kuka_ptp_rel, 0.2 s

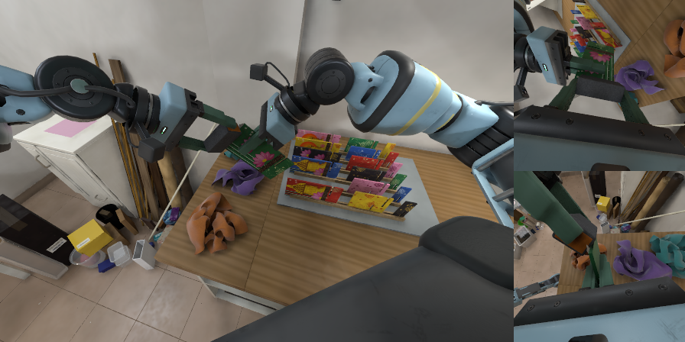R joints 108 52 -69 116 93 -63 -3, 510 -116 230, 27 61 -74, 91 -40 0, 4. L joints 145 25 -115 101 -40 25 -144, 517 -61 271, 13 -79 -60, 27 61 -74, 74. Torso joints 401. Base. Camera 191 -27 506, 64 -24 -73, -34 -94 0

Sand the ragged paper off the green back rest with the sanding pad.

R: PTP_REL {A1 -0.04, A2 0.12, A3 0.03, A4 0.07, A5 0.05, A6 0.04, A7 -0.06}
R: GRIP(0.3)
L: PTP_REL {A1 -0.08, A2 0.03, A3 0.10, A4 0.15, A5 -0.47, A6 -0.05, A7 0.43}
L: GRIP(64.0)
